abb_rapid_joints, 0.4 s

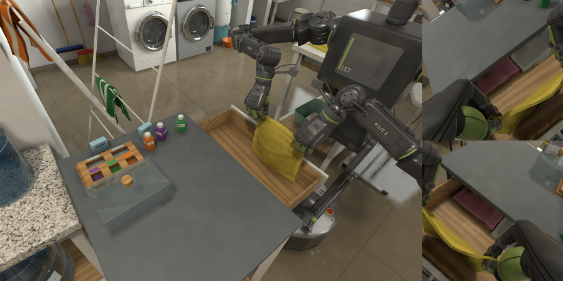R joints 56 58 -61 131 65 -81 62, 362 -160 949, -33 15 -93, 94 18 -30, 0, tips 17 37 125, 21 50 126, 9 51 126, -12 47 122, -28 49 109. L joints 60 28 -68 123 53 -95 79, 364 12 949, -32 -15 -93, -94 16 30, 0, tips 15 -38 125, 21 -49 125, 2 -47 125, -13 -47 122, -28 -49 109. Torso joints 447. Base. Camera 982 241 1495, -48 -53 -70, -78 62 6
T_ROB_R: MoveAbsJ [56.1,58.3,-61.2,130.8,65.2,-81.1,61.7], vmax, fine, tool0;
T_ROB_R: g_MoveTo 0.0;
T_ROB_R: Set_thumb [16.6,36.7,125.2];
T_ROB_R: Set_index [20.9,49.9,125.5];
T_ROB_R: Set_middle [8.6,51.2,126.0];
T_ROB_R: Set_ring [-12.2,46.9,121.6];
T_ROB_R: Set_little [-28.0,49.0,109.0];
T_ROB_L: MoveAbsJ [59.9,27.8,-67.6,123.3,53.5,-95.1,78.9], vmax, fine, tool0;
T_ROB_L: g_MoveTo 0.0;
T_ROB_L: Set_thumb [14.6,-37.9,124.8];
T_ROB_L: Set_index [21.0,-49.4,125.3];
T_ROB_L: Set_middle [2.4,-46.7,124.6];
T_ROB_L: Set_ring [-12.5,-47.1,121.9];
T_ROB_L: Set_little [-28.0,-49.2,109.4];
Set_torso [447.4];
Set_base [0.0,0.0,0.0];

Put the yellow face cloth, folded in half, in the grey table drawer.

T_ROB_R: MoveAbsJ [55.9,56.7,-63.4,125.9,62.9,-77.6,59.1], vmax, fine, tool0;
T_ROB_R: g_MoveTo 0.4;
T_ROB_R: Set_thumb [20.4,77.2,103.3];
T_ROB_R: Set_index [18.7,26.8,113.8];
T_ROB_R: Set_middle [5.4,38.9,119.6];
T_ROB_R: Set_ring [-12.2,47.6,121.6];
T_ROB_R: Set_little [-27.9,49.6,109.0];
T_ROB_L: MoveAbsJ [59.0,27.9,-68.6,118.8,50.7,-91.3,75.3], vmax, fine, tool0;
T_ROB_L: g_MoveTo 0.4;
T_ROB_L: Set_thumb [20.0,-76.8,103.5];
T_ROB_L: Set_index [18.6,-26.7,114.5];
T_ROB_L: Set_middle [5.2,-37.8,119.6];
T_ROB_L: Set_ring [-12.5,-48.0,121.9];
T_ROB_L: Set_little [-27.5,-49.5,109.4];
Set_torso [448.8];
Set_base [0.2,0.0,0.0];
